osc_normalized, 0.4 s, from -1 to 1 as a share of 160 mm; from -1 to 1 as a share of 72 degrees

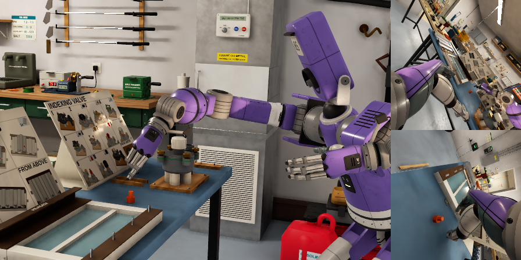R 738 -93 968, 42 -27 -87, 53 85 0, 37, tips 15 11 124, 15 82 126, 6 43 74, -10 40 66. L 421 284 1081, 33 -93 -18, -92 -36 17, 96, tips 15 12 123, 21 -106 124, 4 -106 125, -13 -107 122. Base. Camera 1173 1318 1373, -40 -90 -18, -92 40 3

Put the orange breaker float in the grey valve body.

[0.019, 0.015, -0.156, -0.021, -0.030, 0.020, 0.23, 0.000, 0.000, 0.000, 0.000, 0.000, 0.000, 0.000, 0.000, 0.000, 0.000, 0.000, 0.000, 0.000, 0.000, 0.000, 0.000, 0.000, 0.000, -1.00, 0.000, 0.000, 0.000, 0.000, 0.000, 0.000, 0.000, 0.000, 0.000, 0.000, 0.000, 0.000, 0.000, 0.000, 0.000]
